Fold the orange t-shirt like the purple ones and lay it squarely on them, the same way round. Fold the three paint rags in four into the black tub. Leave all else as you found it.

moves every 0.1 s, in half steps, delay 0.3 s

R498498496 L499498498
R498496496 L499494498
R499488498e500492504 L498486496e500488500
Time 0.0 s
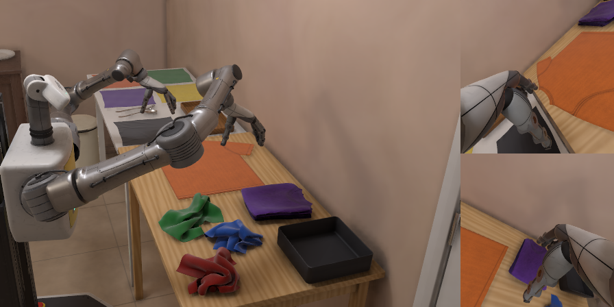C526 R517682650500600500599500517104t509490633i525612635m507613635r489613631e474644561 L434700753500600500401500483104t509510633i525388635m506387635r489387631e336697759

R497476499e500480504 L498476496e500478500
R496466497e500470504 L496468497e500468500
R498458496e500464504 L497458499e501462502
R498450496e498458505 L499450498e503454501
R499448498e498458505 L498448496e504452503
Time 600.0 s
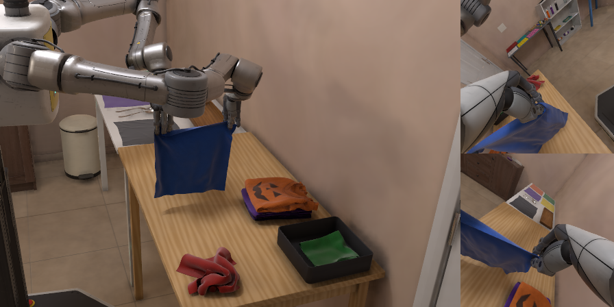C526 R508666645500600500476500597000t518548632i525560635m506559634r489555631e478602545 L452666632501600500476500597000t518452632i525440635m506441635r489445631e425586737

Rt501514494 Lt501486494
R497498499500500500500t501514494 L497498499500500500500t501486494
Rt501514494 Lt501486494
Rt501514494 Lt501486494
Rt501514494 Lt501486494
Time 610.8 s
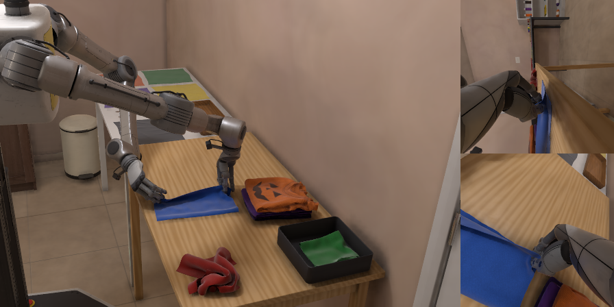C526 R506731653510591459478543588000t518548632i525560635m506559634r489555631e466634587 L450731636583554486504519598000t518452632i525439636m506442635r489446631e401653734

Rt501514494 Lt501486494
R497498495t501514494 L500498496t501486494
Rt501514494 Lt501486494
R497498495t501514494 Lt501486494
Rt501514494 L498498496t501486494
R498498496t501514494 Lt501486494
Rt501514494 Lt501486494
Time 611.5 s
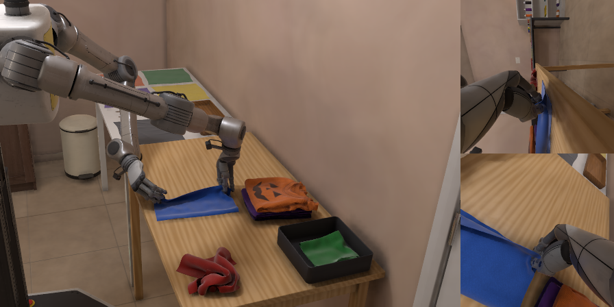C526 R506731652510591459478542588000t518548632i525560635m506559634r489555631e466634586 L450731636583554486505519598000t518452632i525439636m506442635r489446631e402653734

Rt501514494 Lt501486494
Rt501514494 Lt501486494
Rt501514494 Lt501486494
Rt501514494 Lt501486494
Rt501514494 Lt501486494
Rt501514494 Lt501486494
Rt501514494 Lt501486494
Rt501514494 Lt501486494
Rt501514494 Lt501486494
Rt501514494 Lt501486494
Rt501514494 Lt501486494
Rt501514494 Lt501486494
Rt501514494 Lt501486494
Rt501514494 Lt501486494
Rt501514494 Lt501486494
Rt501514494 Lt501486494
Rt501514494 Lt501486494
Rt501514494 Lt501486494
Rt501514494 Lt501486494
Rt501514494 Lt501486494
Rt501514494 Lt501486494
Rt501514494 Lt501486494
Rt501514494 Lt501486494
Rt501514494 Lt501486494
Rt501514494 Lt501486494
Rt501514494 Lt501486494
Rt501514494 Lt501486494
Rt501514494 Lt501486494
Rt501514494 Lt501486494
Rt501514494 Lt501486494
Rt501514494 Lt501486494
Rt501514494 Lt501486494
Rt501514494 Lt501486494
R498496496t501514494 L500498496t501486494
R499496494t501514494 L499498494t501486494
R500496491t501514494 L500498491t501486494
R500498488t501514494 L500498488t501486494
R500498487t501514494 L500498488t501486494
R500496488t501514494e502494499 L500498488t501486494
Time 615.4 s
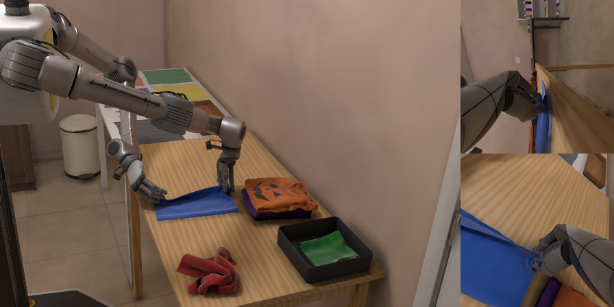C526 R506731652510591459478542588000t518548632i525560635m506559634r489555631e466634586 L450731635583554486505519598000t518452632i525439636m506442635r489446631e402653734

R500496491t501514494 L500498488t501486494
R498496492t501514494 L500498491t501486494
Rt501514494 L499498494t501486494
Rt501514494 Lt501486494
Rt501514494 Lt501486494
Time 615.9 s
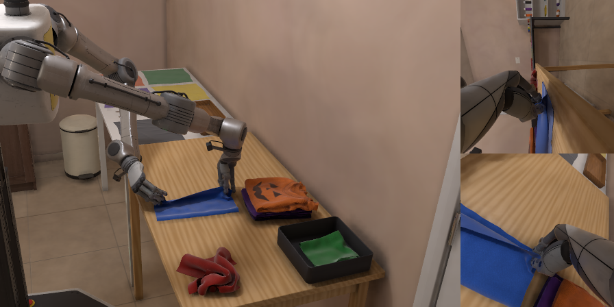C526 R507731650510591459478542588000t518548632i525560635m506559634r489555631e468632584 L451731633583554486504519598000t518452632i525439636m506442635r489446631e402654732

Rt501514494 Lt501486494
Rt501514494 Lt501486494
Rt501514494 Lt501486494
Rt501514494 Lt501486494
Rt501513495 Lt501486495
R496498497505500502500t500509497i498491497m500497499r500502500 L500498500501496502500t500491496i498509496m501503498r500498500
R496498497510500501500t499501500i499496499m500499500r500504500 L499496503504492503500t499499499i499505498m501501499r500496500
R495500498514500504500t498491502i499504500m500505501r500510500 L499496503506490506500t498509501i500498499m500496500r500491500
R494500501518500504500t499493502i500501500m500501501r500505500 L501494502507488510500t498508502i499500500m500498501r500495500
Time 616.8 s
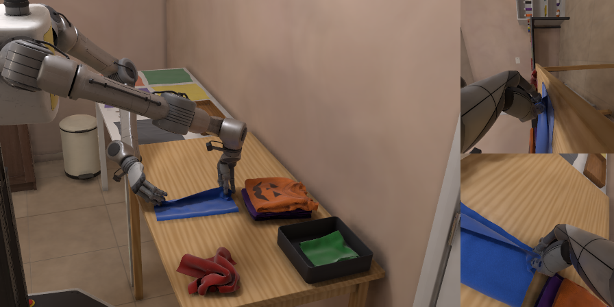C526 R506731649510591459478542588000t518548632i525560635m506559634r489555631e468632583 L451731632583554486505519598000t518452633i525439636m506442635r489446631e402655732

R495500503520500503500t498490501i500504499m500504500r500505500 L501494502508486511500t498511502i500496501m500494501r500494500
R496500500518500504500t500497500i500501500m501500500r500501500 L499494503508486511500t499505501i500498501m500498501r500497500
R495500503517500507500t499496500i500504500m500504500r500504500 L499496503508486514500t499505500i500495500m500495500r500495500
R495500503516500505500t500499500i500501500m500501500r500501500 L501494502510486518500t500499500i500499500m500500499r500499500
R496500505515500503500t499496500i500504500m500504500r500504500 L500494500510486522500t500502500i500497500m500497500r500497500
